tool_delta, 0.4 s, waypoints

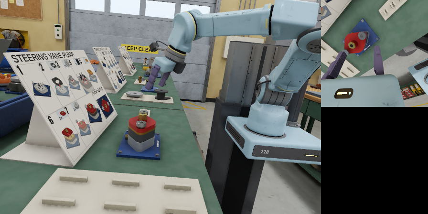R 14 118 700, -33 93 18, 48 0 88, 72. Camera 312, 3 28 96, 100 -9 0

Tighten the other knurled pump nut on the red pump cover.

done
